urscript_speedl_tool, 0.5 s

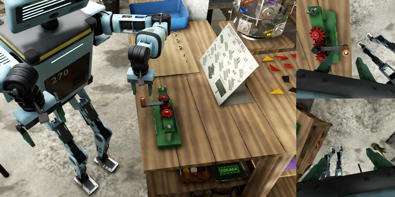R -346 622 490, 0 100 0, -61 0 -79, 110. L -57 778 815, 0 100 0, -98 0 18, 59. Base. Camera 1012, -3 71 71, 100 4 0

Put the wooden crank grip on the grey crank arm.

speedl(in_tool([0.000, 0.000, 0.000, 0.00, 0.00, 0.00]), a=5) # right
rq_move(0) # right
speedl(in_tool([-0.033, 0.002, -0.060, -0.01, 0.01, 0.00]), a=5) # left
rq_move(117) # left
set_base([0.000, 0.000, 0.000])
